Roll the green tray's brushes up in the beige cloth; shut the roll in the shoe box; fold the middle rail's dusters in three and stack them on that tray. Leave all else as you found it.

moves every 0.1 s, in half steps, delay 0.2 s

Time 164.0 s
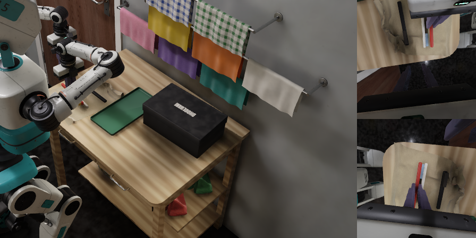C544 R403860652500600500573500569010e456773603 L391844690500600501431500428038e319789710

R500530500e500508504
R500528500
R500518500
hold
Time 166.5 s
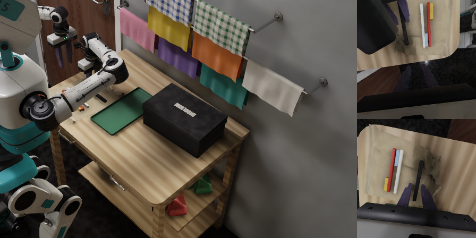C544 R427858666499600500566501575031e460778600 L391844690500600501431501428038e319788710

R501512502
R501522504501502497497e496504506
R502528506501502497497e496506506
R500526506500502500500e495508508
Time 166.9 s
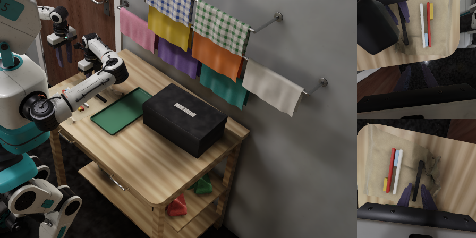C544 R427861666500600500567500574031e460778600 L391844690500600501431500428038e319788710

R500528504500502500500e497514508
R500526504
R499516503
R501504502500502500500
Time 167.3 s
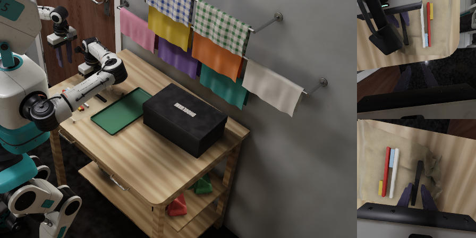C544 R427867667501600500568499574031e459781602 L391844690500600501431500428038e319788710

hold
R500500500500500500472
hold
hold
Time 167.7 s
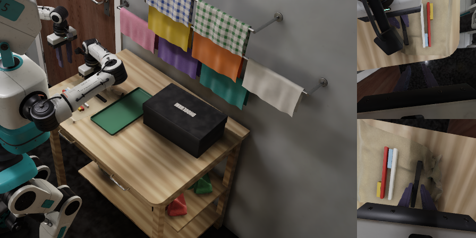C544 R427867667501600500568499573015e459781602 L391844690500600501431500428038e319788710

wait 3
R499486498
R497472499
R497464499
R494468496
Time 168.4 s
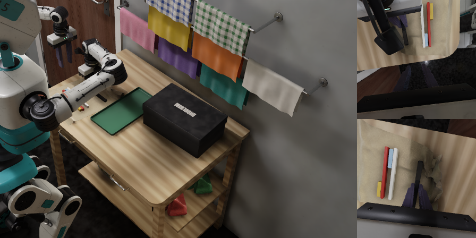C544 R427865667501600500568499573015e459780601 L391844690500600501431500428038e319788710

R475478484499504503500
R453488473499506503500e499482496
R445494467500506500500e494480500
R444496465500506500500e493484503
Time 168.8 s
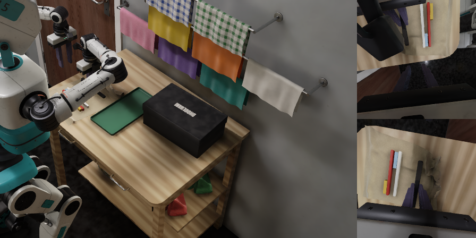C544 R423859665500600500569500572015e459776601 L391844690500600501431500428038e319788710

R444496465498506501500e491488505
R448496468498506501500e491488505
R464504479
R486512490
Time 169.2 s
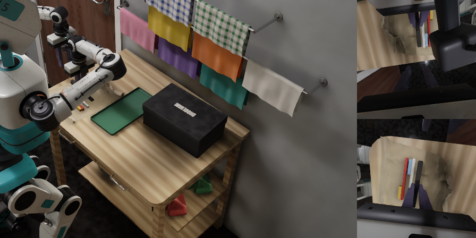C544 R411858657500600500573500569015e457773601 L391844690500600501431500428038e319788710

R496516495
R496516495
R494514496
R494514496
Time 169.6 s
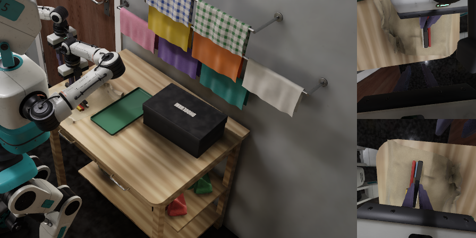C544 R407861655500600500573500568015e457774602 L391844690500600501431500428038e319788710

hold
hold
hold
R501500502500500500511 L494502496
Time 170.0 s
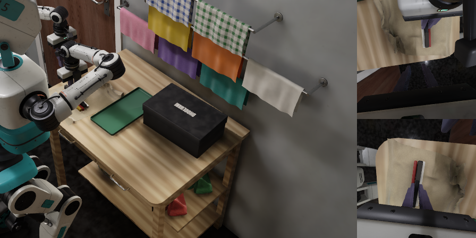C544 R406863654500600500573500568015e457775603 L391844690500600501431500428038e319788710

R501498502500500500512 L491504493
R500486500 L489504489498500501500
R500472500502500499513 L489504489
R500466500 L489504489
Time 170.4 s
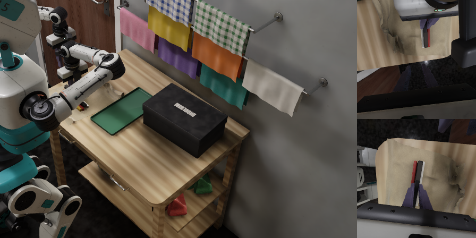C544 R407863654500600500573500568015e457774602 L390845689500600500431500428038e318789710

R500468494 L488504485
R499482475 L485512465
R496500455498500501505e517488477 L481522443500502500500
R493508443e518488474 L478526431500504500500
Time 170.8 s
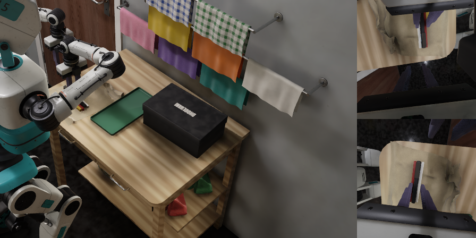C544 R407856653500600501573499568028e458771600 L387846686500600500431500428038e317790710

R495508442500500500500 L480528431498504501500
R493508443 L480528431498504501500
R495508440498500501504 L480526431
R495506440 L478526431500504500500e526504501
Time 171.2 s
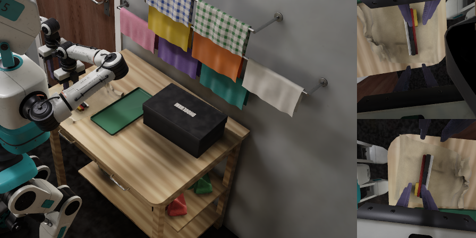C544 R405857641500600501573499568033e462769594 L383852671500600500429500430038e319792710

R495508446 L480526435
R493516464 L489528453
R491524482 L496530472
R490526491 L498532484
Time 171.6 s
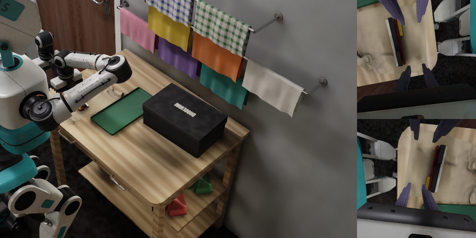C544 R404859629500600501573500568037e465769590 L379858657500600500427500431038e326794710

R492524495 L499530485
R496516495 L498518490
L501506497
hold
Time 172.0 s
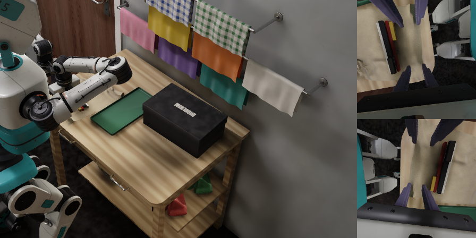C544 R402864627500600500573500568037e464772592 L378864653500600500427500431038e328798709

L500500500
hold
R500504500 L500506500
R500510500 L500512500
R500514500 L500514500
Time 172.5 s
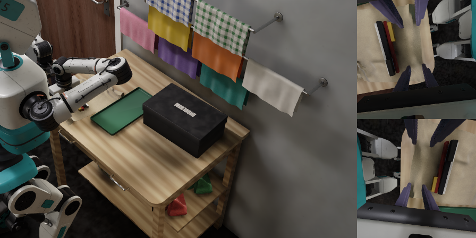C544 R403865627500600500573500568037e464772592 L378865653500600500427500431038e328798709

R500512500 L500514500
hold
R501502502
hold
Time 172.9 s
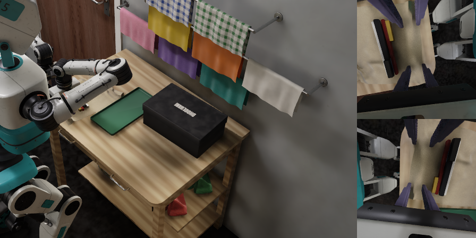C544 R403867627500600500573500568037e464773593 L378867653500600500427500431038e328799709

L500500500
hold
R500502500 L500502500
R500504500
R500506500 L500502500
R500506500 L500502500
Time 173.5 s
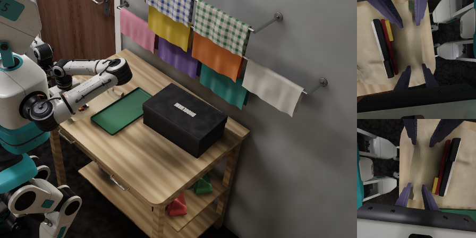C544 R403868627500600500573500568037e464774593 L378868653500600500427500431038e328800709

L500504500
R500504500
hold
R500504500500500500495 L500502500500500500493
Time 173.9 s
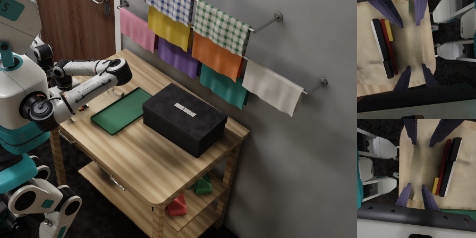C544 R403868627500600500573500568037e464774593 L378868653500600500427500431038e328800709

hold
R500504500500500500490 L501504502500500500490
R501504502 L503504501
R503504501502500499495 L503502503
R503504503 L503502503500500500494
R503504503500500500496 L503504501500500500490
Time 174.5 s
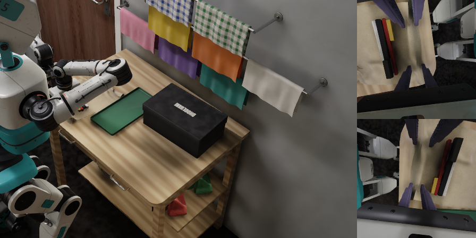C544 R403868628500600500573500568022e464774593 L379868653500600500427500431029e328800709

L501504502
R505504502500500500494 L501504502500500500494
L503504503
R503504501500500500497 L503504503500500500496
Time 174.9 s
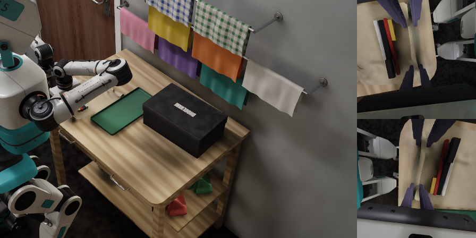C544 R403868628500600500573500568013e464774593 L379868654500600500427500431013e328800709

R503506503
R503506503500502500496 L501504502500500500497
L501504504
R504504500
